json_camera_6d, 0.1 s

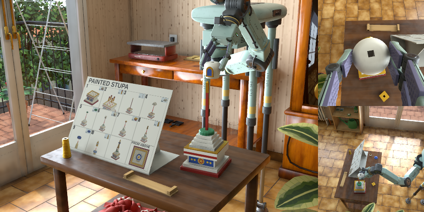R 183 -139 1290, -38 89 -25, -79 -17 59, 56. Base. Camera 606, -2 -96 -29
{"arm": {"position": [0.183, -0.139, 1.290], "rotation": [-0.481, -0.420, -0.770, -0.791, -0.171, 0.587], "gripper": 0.056}, "base": [0.000, 0.000, 0.000]}

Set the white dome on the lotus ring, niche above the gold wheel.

{"arm": {"position": [0.169, -0.134, 1.274], "rotation": [-0.487, -0.430, -0.761, -0.785, -0.166, 0.597], "gripper": 0.046}, "base": [0.000, 0.000, 0.000]}
